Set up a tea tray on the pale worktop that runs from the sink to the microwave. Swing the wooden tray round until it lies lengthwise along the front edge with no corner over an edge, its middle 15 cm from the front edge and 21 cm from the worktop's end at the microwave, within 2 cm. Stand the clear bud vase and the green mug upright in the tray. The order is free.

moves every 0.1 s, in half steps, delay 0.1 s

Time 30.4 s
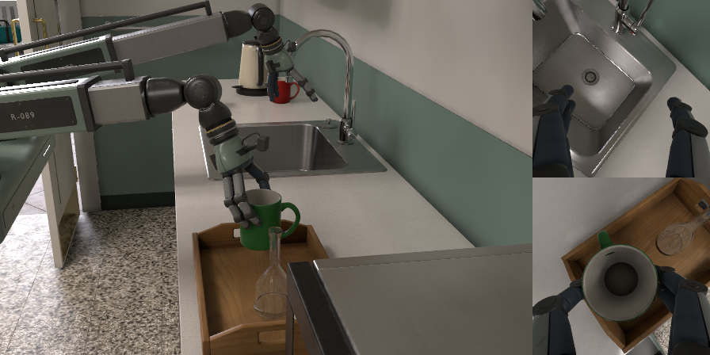C521 R497613502542588480457500410069t500455645i512541647m488542647e447562516 L520593658537590522572487432126t500575645i512427647m488426647e473543639

R498538501
R498526501
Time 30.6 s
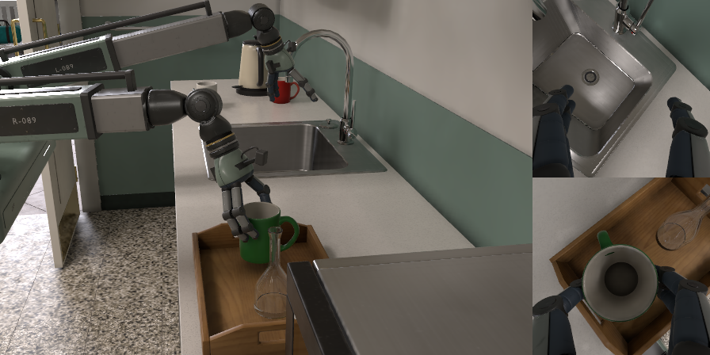C521 R497619502542588478453500412069t500455645i512541647m488542647e446566517 L520593658537590522572487432126t500575645i512427647m488426647e473543639

R498514501
R498504501
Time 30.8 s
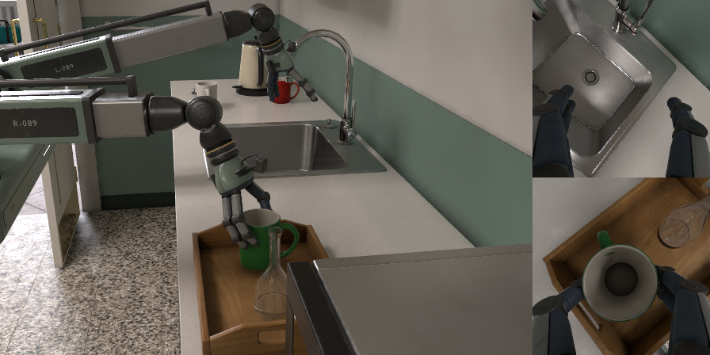C521 R497622502542588478453500412069t500455645i512541647m488542647e447569517 L520593658537590522572487432126t500575645i512427647m488426647e473543639

hold
hold
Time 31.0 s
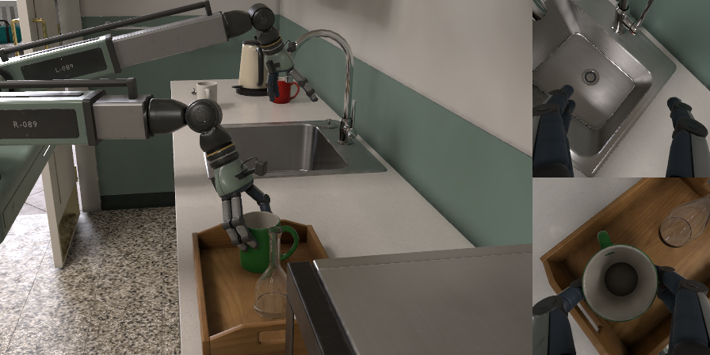C521 R497623502542588478453500412069t500455645i512541647m488542647e446570517 L520593658537590522572487432126t500575645i512427647m488426647e473543639

hold
R500498500t500516499i500487499m500487499
Rt500501500i500499500m500500501
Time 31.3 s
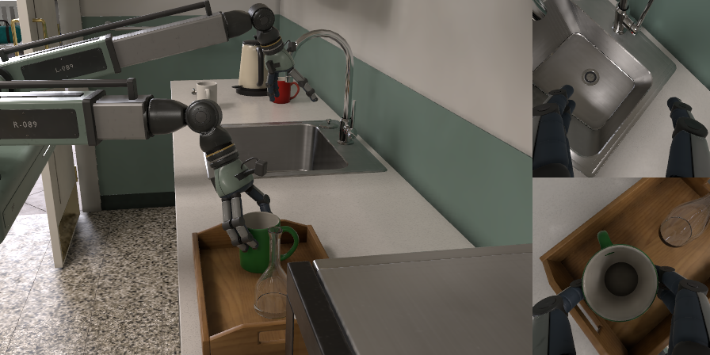C521 R497623502542588478453500412069t500455645i512541647m488542647e446570517 L520593658537590522572487432126t500575645i512427647m488426647e473543639

Rt500498500i500502500m500502500
Rt500496500i500504500m500504500
Rt500491500i500512500m500511500
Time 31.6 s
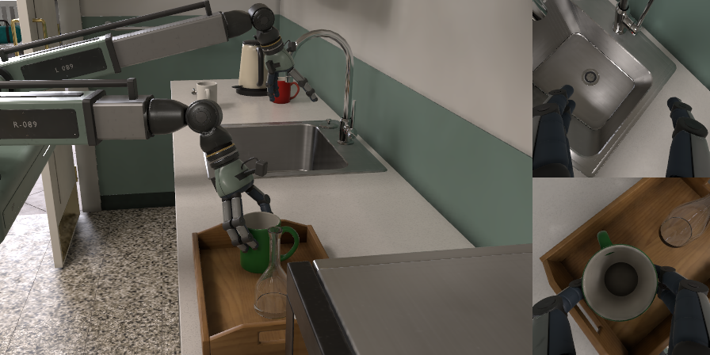C521 R497623502542588478453500412073t500453645i512542647m488543647e447570517 L519593658537590522572487432126t500575645i512427647m488426647e473543639

Rt500488500i500513500m500512500
R498498501t500494500i500509500m500508500
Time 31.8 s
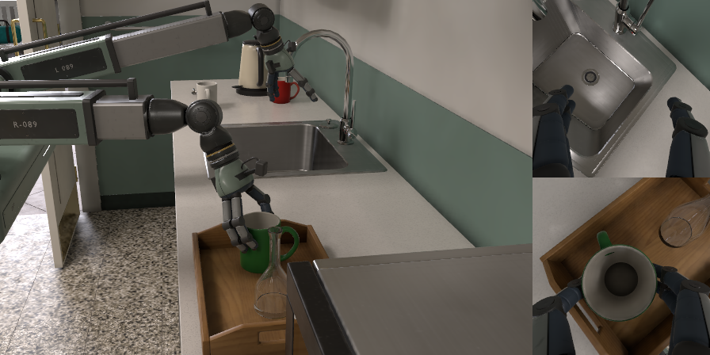C521 R497623502542588478453500412081t500449645i512546647m488547647e447570517 L519593658537590522572487432126t500575645i512427647m488426647e473543639

Rt500499500m500503499
hold
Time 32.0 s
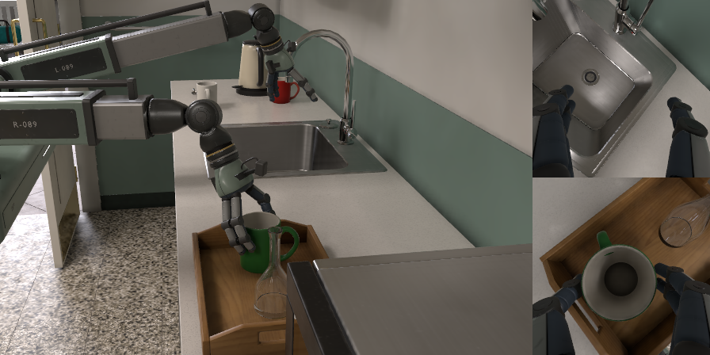C521 R497623502542588478453500412094t500443645i512553647m488553647e447570517 L519593658537590522572487432126t500575645i512427647m488426647e473543639

hold
R498492501t500490500i500510499m500510500
R495480502
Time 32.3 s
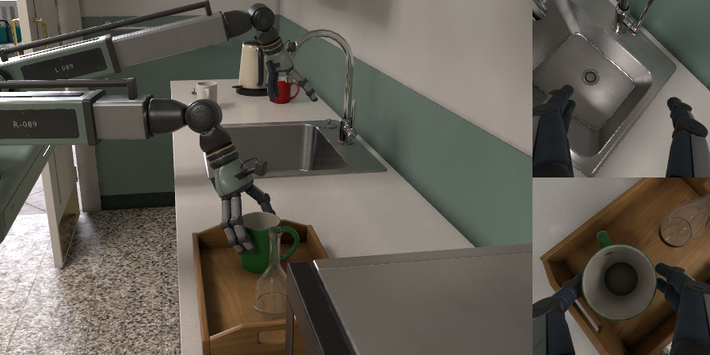C521 R497623502542588478453500412095t500443646i512555647m488555646e446570517 L519593658537590522572487432126t500575645i512427647m488426647e473543639

R489462505m500508500
R482440508i500503500
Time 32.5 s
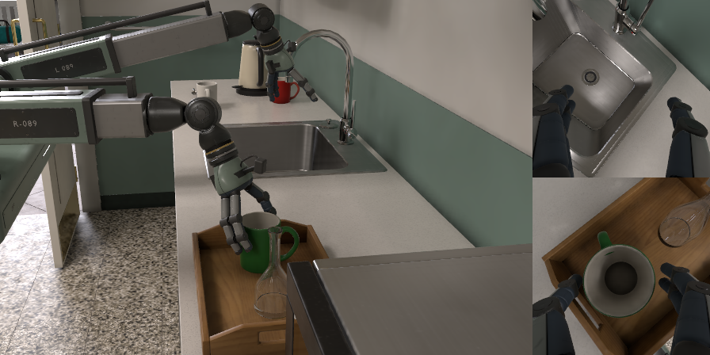C521 R496621502542588478453500412111t500435646i512563647m488563647e446569517 L519593658537590522572487432126t500575645i512427647m488426647e473543639

R474420511t500493500i500508500m500508500
R467404510t500492500i500509500m500510500
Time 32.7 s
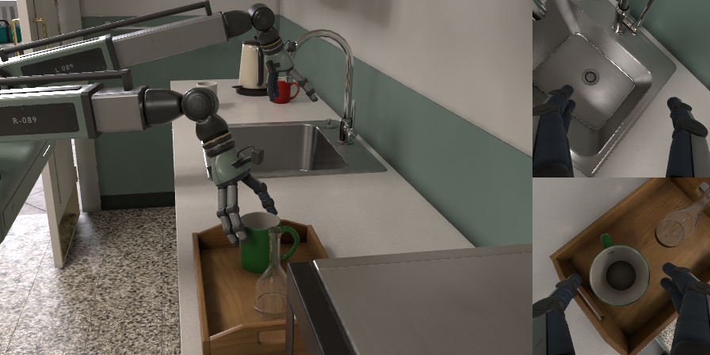C521 R495616503542588478453500412115t500433646i512565646m488565647e445565518 L520593658537590522572487432126t500575645i512427647m488426647e473543639

R460394509t500493500i500507500m500507500
R452390506
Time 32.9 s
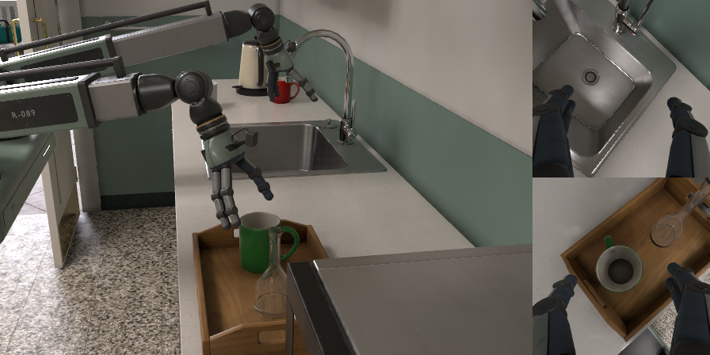C521 R493610504542588478453500412126t500428646i512571646m488572647e442559519 L519593658537590522572487432126t500575645i512427647m488426647e473543639

R449394503
R448402501
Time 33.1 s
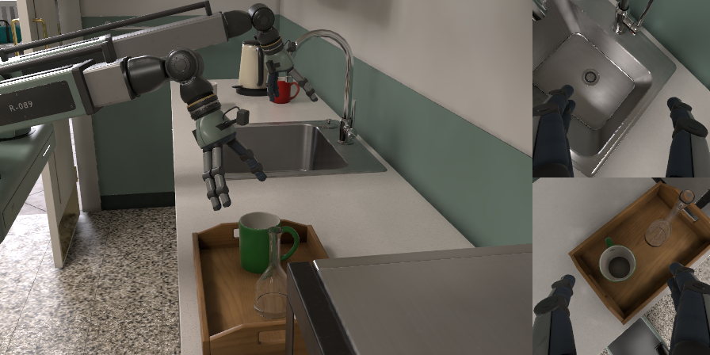C521 R488598504542588478453500412126t500425645i512574646m488574647e439552519 L519593658537590522572487432126t500575645i512427647m488426647e473543639

R456418500
R467440499
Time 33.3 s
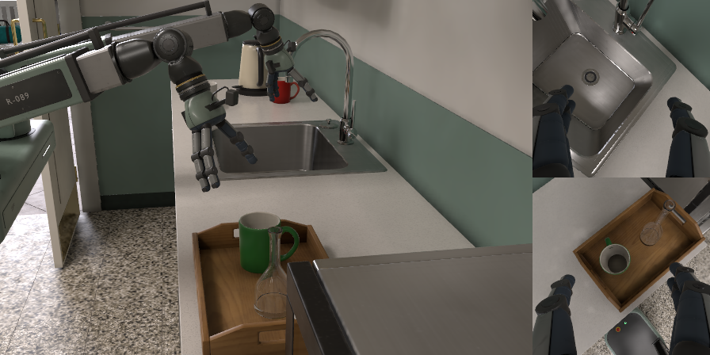C521 R484591505542588478453500412126t500425645i512574646m488574647e435545519 L519593658537590522572487432126t500575645i512427647m488426647e473543639

R479462498
hold
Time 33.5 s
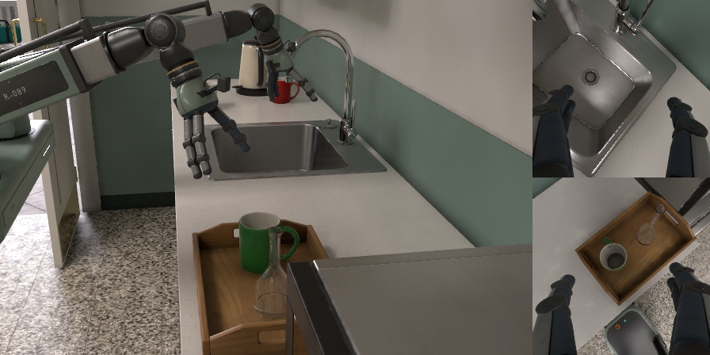C521 R480584505542588478453500412126t500425645i512574646m488574647e432540519 L519593658537590522572487432126t500575645i512427647m488426647e473543639

R496492500
hold
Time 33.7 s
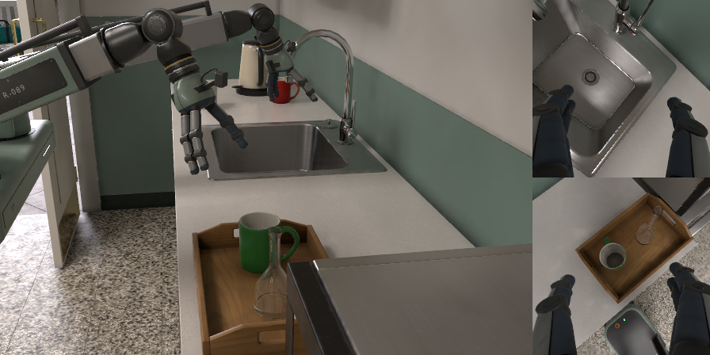C521 R480583504542588478453500412126t500425645i512574646m488574647e431539519 L519593658537590522572487432126t500575645i512427647m488426647e473543639

hold
hold
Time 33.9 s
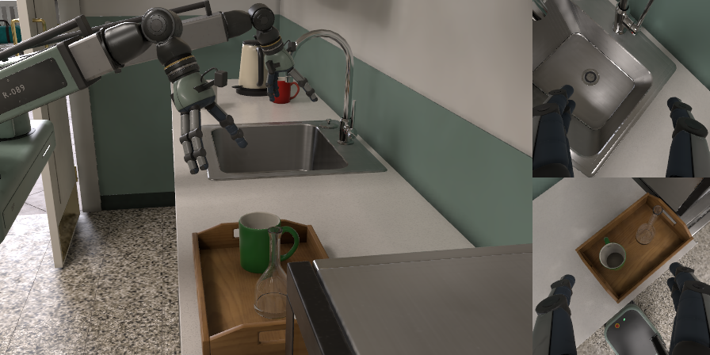C521 R480583504542588478453500412126t500425645i512574646m488574647e431538519 L519593658537590522572487432126t500575645i512427647m488426647e473543639

hold
hold
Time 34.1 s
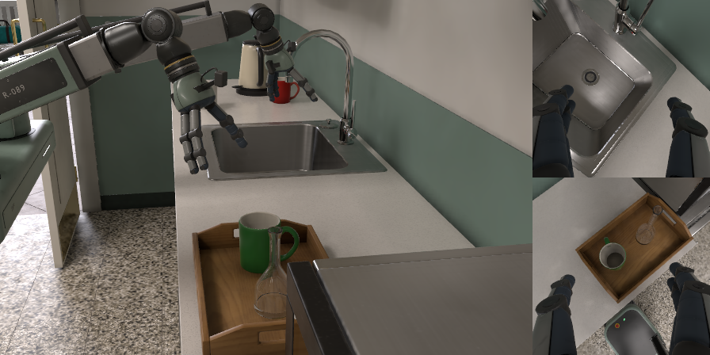C521 R480583505542588478453500412126t500425645i512574646m488574647e431538519 L519593658537590522572487432126t500575645i512427647m488426647e473543639

hold
hold
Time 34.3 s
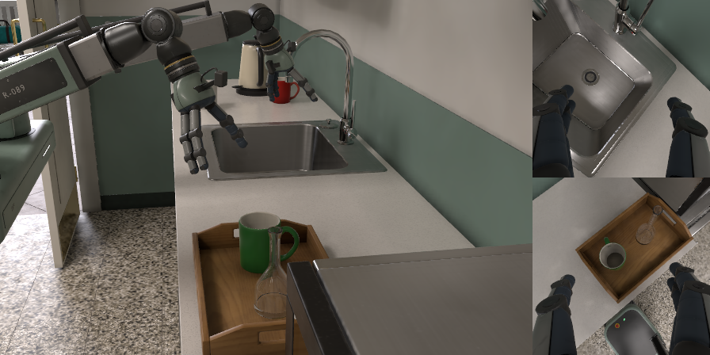C521 R480583505542588478453500412126t500425645i512574646m488574647e431538519 L519593658537590522572487432126t500575645i512427647m488426647e473543639

hold
hold
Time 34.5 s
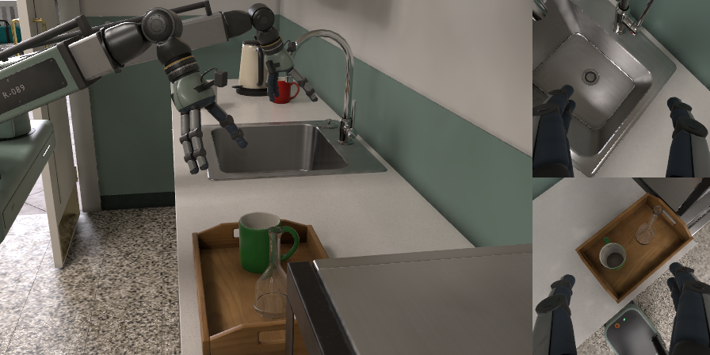C521 R480583505542588478453500412126t500425645i512574646m488574647e431538519 L519593658537590522572487432126t500575645i512427647m488426647e473543639

done
